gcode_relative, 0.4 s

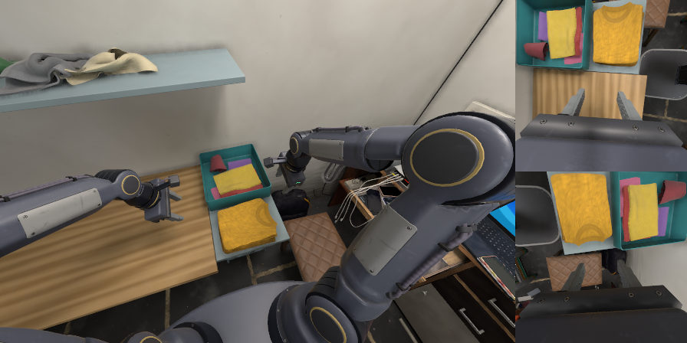R 444 -230 1041, 24 11 -96, 97 1 24, 60. L 437 135 1040, 23 -30 -92, -97 -1 -24, 60. Base. Camera 49 -22 1570, 65 -19 -73, -28 -96 0

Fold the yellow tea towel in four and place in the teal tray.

T1 G91 G1 X-0.6 Y0.0 Z0.3
T2 G91 G1 X-0.5 Y0.4 Z1.5
